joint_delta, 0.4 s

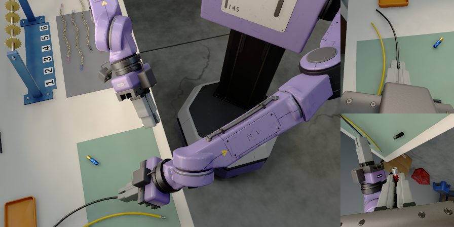R joints 128 43 53 103 121 38 107, 577 -77 947, 36 61 -70, -89 -1 -46, 9. L joints 99 0 55 39 -16 -44 -36, 730 -58 854, 39 -60 -70, -87 -48 -7, 4. Torso joints 620. Camera 884 144 1571, -47 -26 -84, -49 87 0

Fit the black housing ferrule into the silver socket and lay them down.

R415560566530503392367491 L577571501632540530600496
